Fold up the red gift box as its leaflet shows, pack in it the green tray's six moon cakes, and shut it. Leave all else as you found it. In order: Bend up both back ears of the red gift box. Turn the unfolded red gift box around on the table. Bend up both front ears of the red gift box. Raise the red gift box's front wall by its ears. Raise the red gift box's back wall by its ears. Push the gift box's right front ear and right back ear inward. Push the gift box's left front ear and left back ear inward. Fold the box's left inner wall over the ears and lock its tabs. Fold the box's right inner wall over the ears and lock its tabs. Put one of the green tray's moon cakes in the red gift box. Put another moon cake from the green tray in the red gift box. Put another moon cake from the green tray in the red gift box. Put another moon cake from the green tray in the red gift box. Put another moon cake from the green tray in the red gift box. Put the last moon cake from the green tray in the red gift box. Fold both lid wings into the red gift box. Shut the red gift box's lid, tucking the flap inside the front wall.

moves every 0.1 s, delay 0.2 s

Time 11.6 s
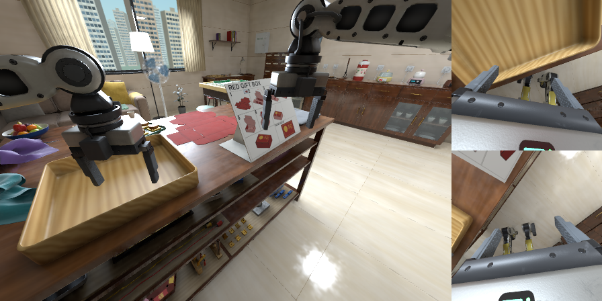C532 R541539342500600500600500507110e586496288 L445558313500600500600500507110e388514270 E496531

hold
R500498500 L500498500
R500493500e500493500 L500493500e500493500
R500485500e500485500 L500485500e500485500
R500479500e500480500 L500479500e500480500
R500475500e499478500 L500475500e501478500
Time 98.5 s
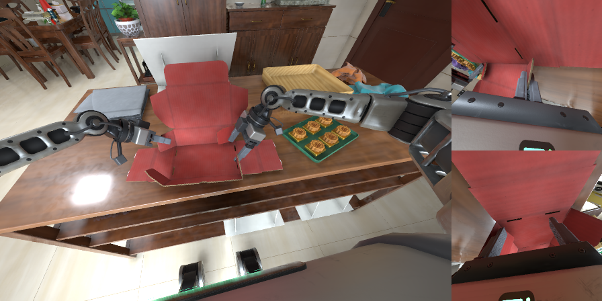C551 R506603335452587487517495402101e593544305 L448600344558571539424530557002e383547260 E488550

R493504499501499501500
R499501500500499501472
R508496501498500500500
R519493503497500499480e510492496
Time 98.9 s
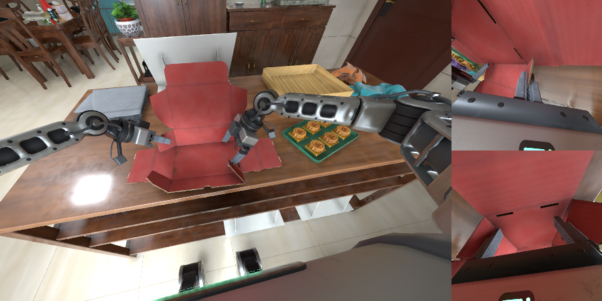C551 R501605335451587490518498402106e590546306 L448600344558571540424530557002e383546260 E488550

R533493506497500499500e519490490
R543493508498500499506
R537486506502500494500
R524479502505500487509
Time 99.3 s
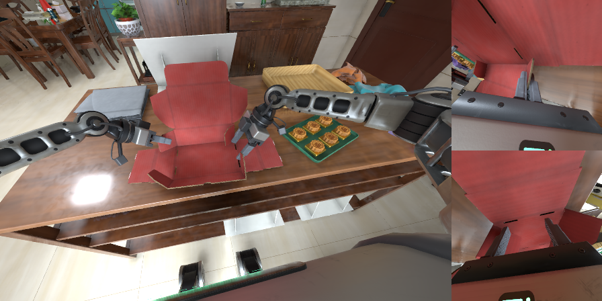C551 R512602336452587487517494402076e595544304 L449600344559571539424531558002e383547260 E488550

R510472499507499482500
R501469498507499479516
R490476497505500479500
R483485497501500481500
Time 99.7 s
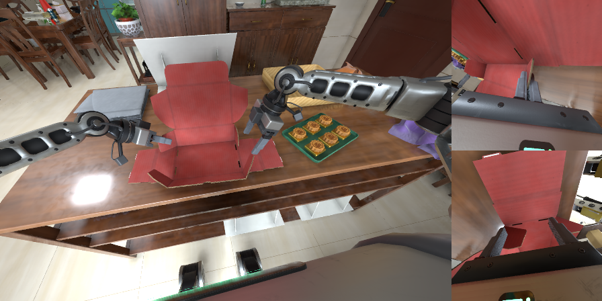C551 R520592337471595493518499402101e599537302 L449600344559571539424531558002e383547260 E488550

R486493498499500487500
hold
R499500500500499499500
hold
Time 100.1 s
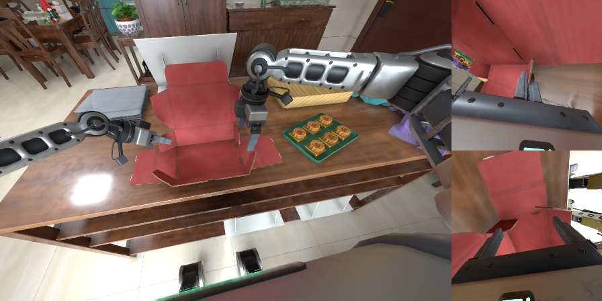C551 R515586336493600495517496402103e586530311 L449600344559570539425531558002e383547260 E488550

hold
R504499494504487503488
R508497488507474505475
R509496486508469506500
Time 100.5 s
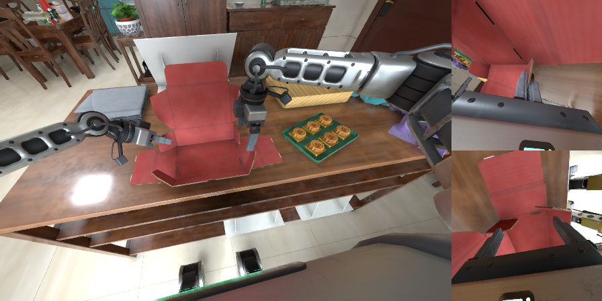C551 R515586336493600496520497402102e585530311 L449600344559570539424531558002e383547260 E488550

R508496487508468507488
R509497487508468507500e526497483
R509497487508468506487e524497483
R508497488508469506500
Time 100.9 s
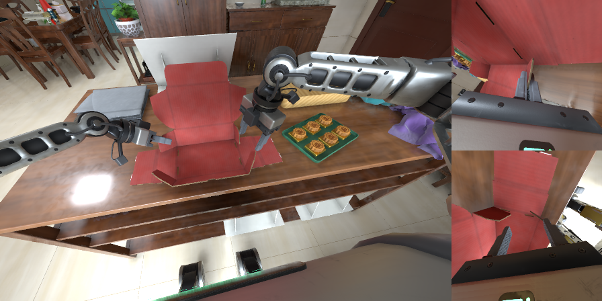C551 R519585330484599503562513423066e595531305 L449600344559570539424531558002e383547260 E488550

R507498489508469506488
R506501490508469506500
R504506490507472506493
R498520493504483503500
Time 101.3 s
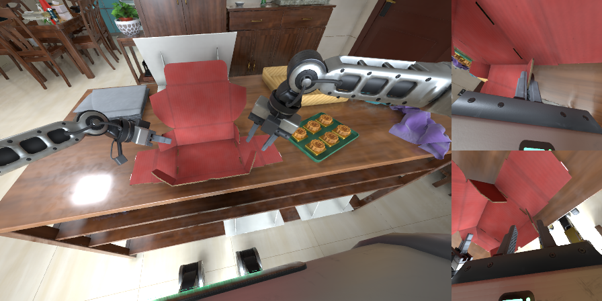C551 R523583324473596506588527462041e605530298 L449600344559570539424531558002e383547260 E488550

R493531496501495501488
R492528498
R495517500500500500487
R497509501
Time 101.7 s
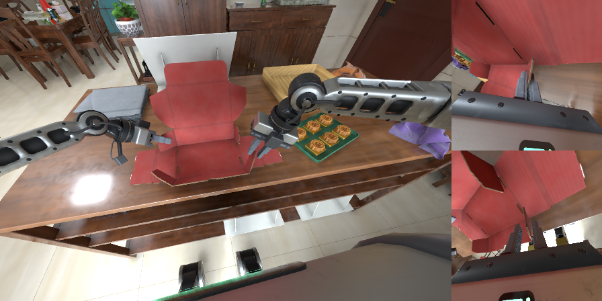C551 R521592321468595504593533482022e607534295 L449600344559570539424531558002e383547260 E488550

R499504500500500500492
R499501500
hold
hold
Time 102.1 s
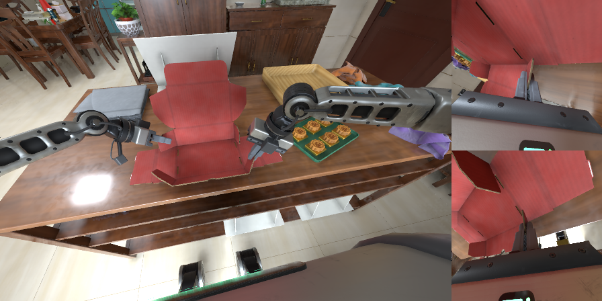C551 R520596322467594504593533483002e606536296 L449600344559571539424531558002e383547260 E488550

R494501504494490489500
R488501508487478479500
R485503508486472477500
R485504505488471479500e435494533
R485505503489469481500
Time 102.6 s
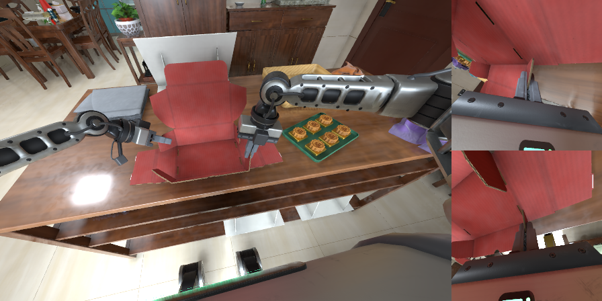C551 R517596324488598486599512500002e595535305 L449600344559571539424531558002e383547260 E488550

R486506502489468482500
R487507500489467484500
R488507498489466486500e443495505
R489507495490465488500e447488501
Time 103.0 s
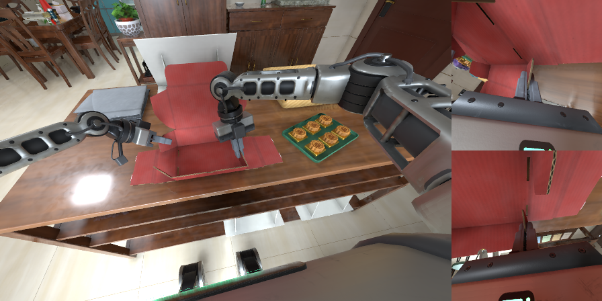C551 R511598325527592472588488546002e567534317 L449600344559571539425531558002e383547260 E488550

R491506493491464490500e455487497
R492505492491463491500e460488495 Le500500499
R494505492492466493500e469491495
R496503495495479496500
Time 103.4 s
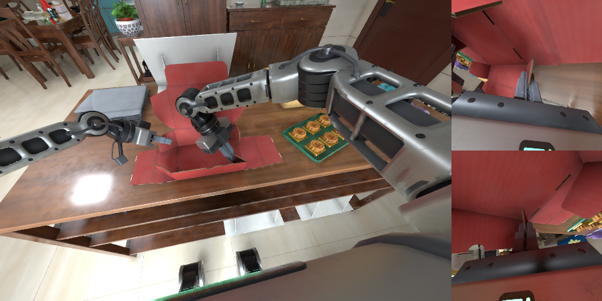C551 R506600323556581482549485586002e544531317 L449601344559571539425531558002e383548260 E488550

R499502499499495499500
R503500504503514504500
R506498507507529508500
R508497508508536510500
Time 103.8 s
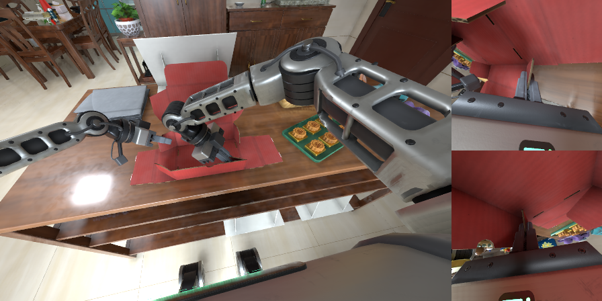C551 R505600321563577491528488595002e535528316 L449600344559570539425531558002e383547260 E488550

R509497508508536511500
R511497505509535513500
R512497503511534515500
R513497501512533516500
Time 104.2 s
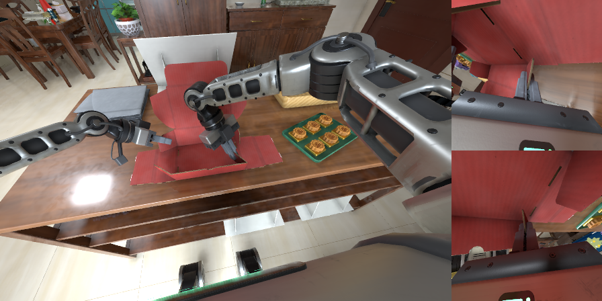C551 R508598325542587474573485566002e548527318 L449600344559570539425531558002e383547260 E488550

R513498499512532517500
R513498496514529519500
R513499495515526519524
R508500496509516512500
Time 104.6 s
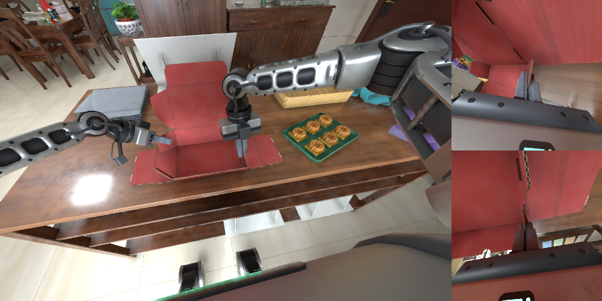C551 R514596325507598480597498522002e573524316 L449600344559570539425531558002e383547260 E488550

R502500498503506504500
R499499500
R501496501500500500503
R503479503
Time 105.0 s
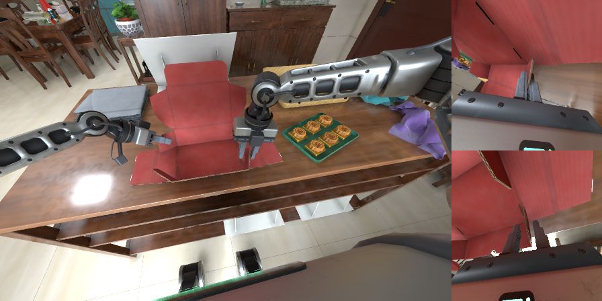C551 R516596323490599493599510503026e589524309 L449600344559570539425531558002e383547260 E488550

R503463504499502500514
R502469505499515500500
R500485506498529499515
R498495507498536498500
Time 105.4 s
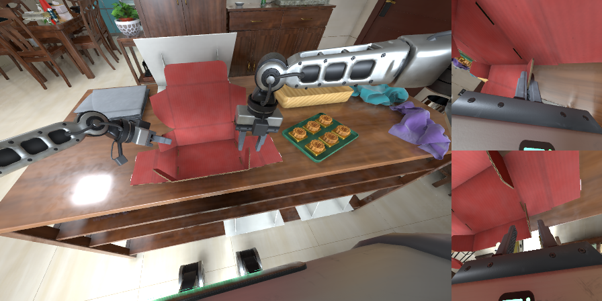C551 R517585325489599493599511499043e591520308 L449600344559570539424531558002e383547260 E488550

R497499507498538498515
R498501506498538498500
R498501507498538498516e495495502
R498502508498538498500e495494502
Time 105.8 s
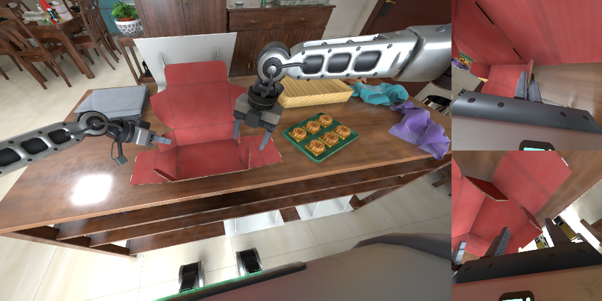C551 R517583327489599495585507448073e591518307 L449600344559570539425531558002e383547260 E488550

R497503509497538497521e492496504
R497506512495537496500e486500507
R497507514494533495500e486500507
R498505510496521497500
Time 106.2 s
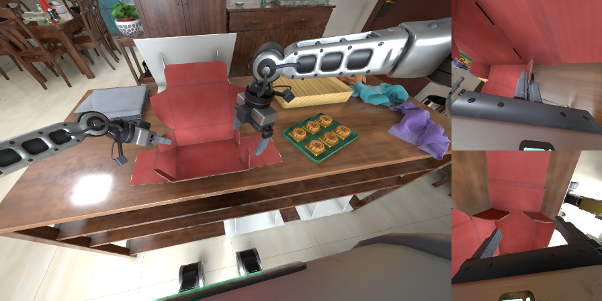C551 R516585331491600497543501410110e588517309 L449600344559570539424531558002e383547260 E488550

R499502505499509499500
R500501502500502499500
hold
R500500500
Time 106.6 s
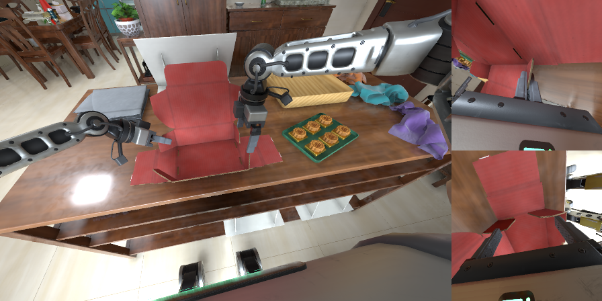C551 R515586335494600494517496402110e584517311 L449600344559570539424531558002e383547260 E488550

hold
R500501501500499500489
R500507504501495501500
R499513507502491501500
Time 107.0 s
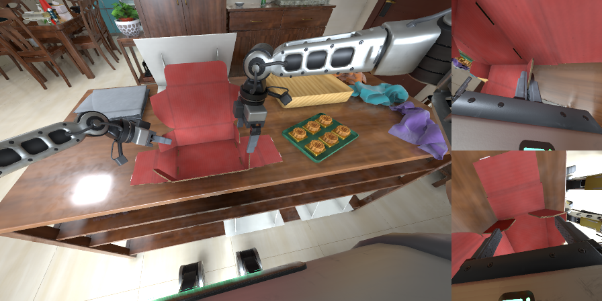C551 R515586335494600494517495402108e584517311 L449600344559570539424531558002e383547260 E488550

R499514505501493500500
R499510502 L500501500500500500524
R500509500
L500500501
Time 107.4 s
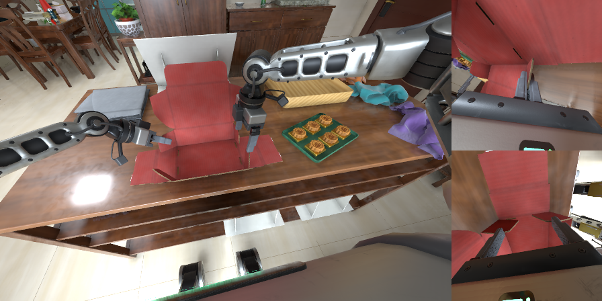C551 R515590337494600495526497404098e583519312 L449600344559571539424531557002e383547260 E488550

R501509499
L497499499500500500515
L486494488500501500500
L474488477500504499516
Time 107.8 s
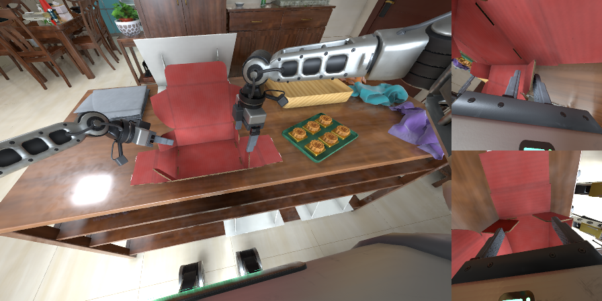C551 R515590337494600496527498404098e583519312 L449600344559570539424531558039e383547260 E488550

R500510499 L472489473501509502500
R499511499499502499491 L478495476502515507516
R499512500 L487501481502521512500
R498512500498502500487 L493504486503526516515
